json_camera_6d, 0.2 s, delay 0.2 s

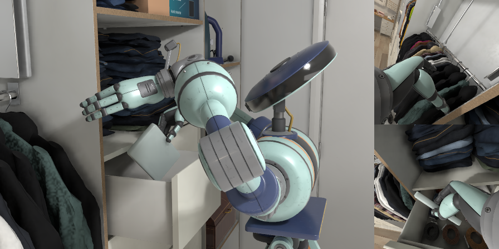R -59 40 1245, -24 79 -57, -89 5 45, 2, tips 16 38 124, 21 55 125, 5 55 126, -12 53 121. L -188 -49 1002, -76 33 56, 54 -17 83, 96, tips 15 12 123, 21 -106 124, 4 -106 125, -13 -107 122. Camera 291, -1 -98 -18
{"right": {"position": [-0.059, 0.040, 1.245], "rotation": [-0.383, -0.613, -0.692, -0.893, 0.054, 0.447], "gripper": 0.002, "thumb": [0.016, 0.038, 0.124], "index": [0.021, 0.055, 0.125], "middle": [0.005, 0.055, 0.126], "ring": [-0.012, 0.053, 0.121]}, "left": {"position": [-0.188, -0.049, 1.002], "rotation": [-0.367, -0.929, 0.043, 0.536, -0.173, 0.826], "gripper": 0.096, "thumb": [0.015, 0.012, 0.123], "index": [0.021, -0.106, 0.124], "middle": [0.004, -0.106, 0.125], "ring": [-0.013, -0.107, 0.122]}}

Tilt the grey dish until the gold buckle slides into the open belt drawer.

{"right": {"position": [-0.063, 0.058, 1.257], "rotation": [-0.509, -0.693, -0.510, -0.847, 0.299, 0.439], "gripper": 0.000, "thumb": [0.018, 0.072, 0.107], "index": [0.019, 0.030, 0.112], "middle": [0.005, 0.052, 0.124], "ring": [-0.011, 0.048, 0.119]}, "left": {"position": [-0.188, -0.049, 1.002], "rotation": [-0.366, -0.930, 0.042, 0.536, -0.174, 0.826], "gripper": 0.096, "thumb": [0.015, 0.012, 0.123], "index": [0.021, -0.106, 0.124], "middle": [0.004, -0.106, 0.125], "ring": [-0.013, -0.107, 0.122]}}
